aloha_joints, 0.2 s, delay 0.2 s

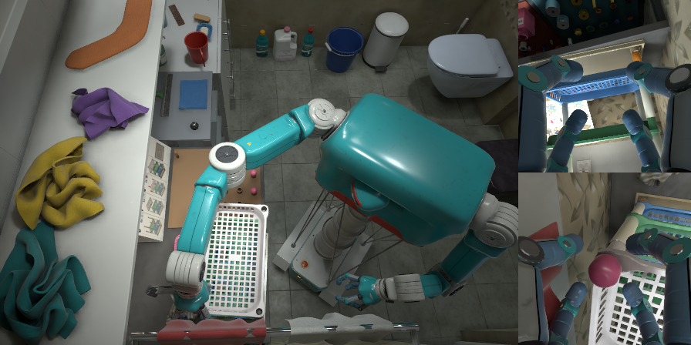R joints 91 42 -63 51 -92 86 34, 655 -244 401, 27 13 -95, -96 13 -26, 50, tips 0 -32 123, 32 0 123, 0 32 123, -32 0 123. L joints 11 13 -25 135 -149 97 115, 354 79 199, 37 -53 -76, 46 82 -34, 50, tips 0 32 123, 32 0 123, 0 -32 123, -32 0 123. Torso joints 600. Base. Camera 601 -95 1316, -35 -24 -91, -59 81 1
[0.198, 0.224, -0.438, 2.352, -2.606, 1.688, 2.005, 0.40, 0.000, 0.032, 0.123, 0.032, 0.000, 0.123, 0.000, -0.032, 0.123, -0.032, 0.000, 0.123, 1.587, 0.738, -1.104, 0.882, -1.597, 1.503, 0.589, 0.40, 0.000, -0.032, 0.123, 0.032, 0.000, 0.123, 0.000, 0.032, 0.123, -0.032, 0.000, 0.123, 0.600, 0.000, 0.000, 0.000]

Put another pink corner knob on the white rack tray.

[0.198, 0.223, -0.440, 2.352, -2.608, 1.688, 2.006, 0.40, 0.000, 0.032, 0.123, 0.032, 0.000, 0.123, 0.000, -0.032, 0.123, -0.032, 0.000, 0.123, 1.575, 0.916, -1.067, 1.177, -1.553, 1.567, 0.717, 0.43, 0.000, -0.033, 0.123, 0.033, 0.000, 0.123, 0.000, 0.033, 0.123, -0.034, 0.000, 0.123, 0.600, 0.000, 0.000, 0.000]
